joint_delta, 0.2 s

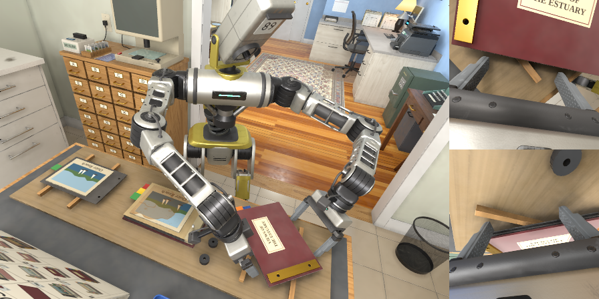R joints 90 5 -102 47 -58 71 -70, 551 30 32, -11 42 -90, -96 -27 0, 110. L joints 73 55 -75 92 -83 71 -41, 499 215 33, 11 -42 -90, -96 -27 0, 110. Torso joints 375. Base. Camera 912 -96 626, -80 10 -59, 6 99 9

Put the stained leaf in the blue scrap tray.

R520503505506504518516500 L520502507506507526517500 B500500500
